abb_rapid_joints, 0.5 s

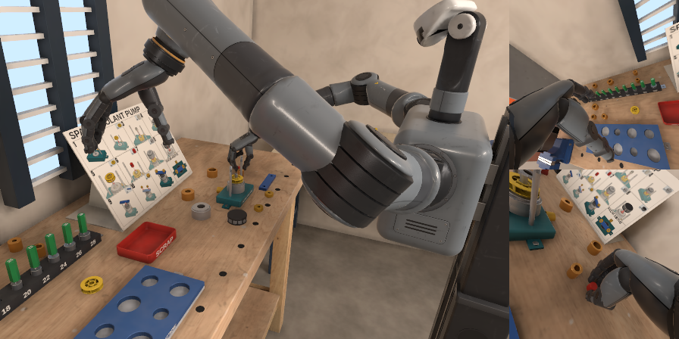R joints 80 69 -95 81 117 -33 -23, 683 -297 18, 0 1 -100, 79 62 0, 13, tips 16 32 123, 25 62 124, 6 60 125, -14 43 56. L joints 95 104 -64 94 -98 93 -132, 515 416 372, 0 0 -100, -79 -61 0, 96, tips 17 13 122, 29 -106 123, 6 -107 125, -18 -107 121. Torso joints 684. Base. Camera 73 859 588, 39 -83 -41, -89 -45 5
T_ROB_R: MoveAbsJ [79.6,68.6,-94.8,80.5,116.7,-32.7,-22.9], vmax, fine, tool0;
T_ROB_R: g_MoveTo 12.5;
T_ROB_R: Set_thumb [16.0,32.1,123.2];
T_ROB_R: Set_index [24.9,62.3,124.5];
T_ROB_R: Set_middle [5.6,60.0,124.8];
T_ROB_R: Set_ring [-13.6,43.3,56.0];
T_ROB_L: MoveAbsJ [94.8,104.0,-63.7,94.4,-97.6,93.4,-132.4], vmax, fine, tool0;
T_ROB_L: g_MoveTo 96.0;
T_ROB_L: Set_thumb [16.9,12.6,122.0];
T_ROB_L: Set_index [29.1,-106.0,123.5];
T_ROB_L: Set_middle [5.6,-106.9,124.6];
T_ROB_L: Set_ring [-18.0,-107.0,121.0];
Set_torso [684.3];
Set_base [0.0,0.0,0.0];

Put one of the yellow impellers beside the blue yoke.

T_ROB_R: MoveAbsJ [85.7,72.7,-94.8,84.2,116.8,-37.8,-20.0], vmax, fine, tool0;
T_ROB_R: g_MoveTo 60.6;
T_ROB_R: Set_thumb [16.2,6.5,123.3];
T_ROB_R: Set_index [27.7,87.8,124.5];
T_ROB_R: Set_middle [5.6,86.7,124.3];
T_ROB_R: Set_ring [-13.4,40.8,64.3];
T_ROB_L: MoveAbsJ [94.8,104.1,-63.7,94.4,-97.5,93.4,-132.4], vmax, fine, tool0;
